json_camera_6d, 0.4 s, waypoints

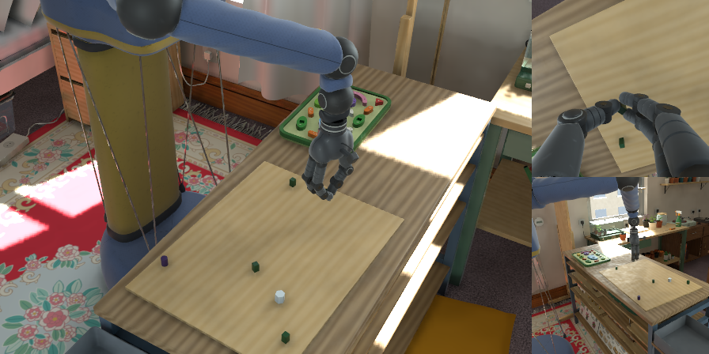R 152 30 1711, -1 78 62, -86 32 -41, 0, tips 0 -12 177, 15 7 176, -15 15 179. Base. Camera 1185, 1 -78 -63
{"arm": {"position": [0.152, 0.030, 1.711], "rotation": [0.518, 0.538, -0.665, -0.855, 0.316, -0.410], "gripper": 0.000, "thumb": [0.000, -0.012, 0.177], "index": [0.015, 0.007, 0.176], "middle": [-0.015, 0.015, 0.179]}, "base": [0.000, 0.000, 0.000]}

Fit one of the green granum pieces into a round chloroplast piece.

{"arm": {"position": [0.183, -0.065, 1.828], "rotation": [0.722, 0.441, -0.533, -0.692, 0.451, -0.563], "gripper": 0.000, "thumb": [0.000, -0.007, 0.175], "index": [0.015, 0.007, 0.176], "middle": [-0.015, 0.008, 0.176]}, "base": [0.000, 0.000, 0.000]}
